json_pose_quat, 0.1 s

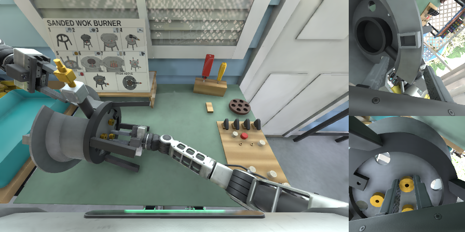R 334 240 84, 9 99 14, -74 16 -65, 24. L 398 331 265, -28 -84 -46, 34 -53 77, 63. Base. Head 0 52. Camera 115 0 496, 62 0 -79, 0 -100 0
{"right": {"position": [0.334, 0.240, 0.084], "rotation": [0.702, -0.583, 0.296, 0.282], "gripper": 0.024}, "left": {"position": [0.398, 0.331, 0.265], "rotation": [0.475, 0.850, 0.083, -0.210], "gripper": 0.063}, "base": [0.000, 0.000, 0.000], "head": [0.000, 0.908]}

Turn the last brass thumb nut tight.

{"right": {"rotation": [0.611, -0.493, 0.432, 0.445], "gripper": 0.000}, "head": [0.002, 0.906]}
